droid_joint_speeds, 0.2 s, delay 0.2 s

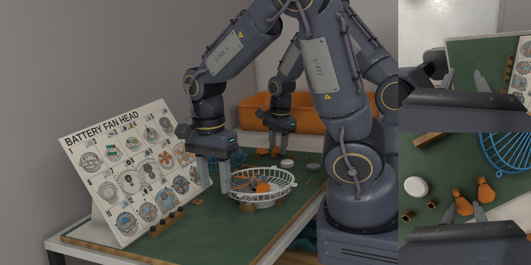R joints 4 40 -25 95 -3 29 89, 501 -381 44, 16 -5 -99, 93 -32 17, 39. L joints 14 5 13 122 -26 55 -84, 342 259 185, 0 0 -100, 99 -15 0, 47. Torso joints 520. Base. Camera -223 1109 590, 55 -79 -27, -83 -54 -11

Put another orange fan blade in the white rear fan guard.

[-0.42, -0.28, -0.18, 0.15, -0.24, 0.23, 0.34, 0.73, 0.00, 0.01, 0.00, 0.00, 0.00, 0.00, 0.00, 0.57, 0.001, 0.000, 0.000, 0.00]
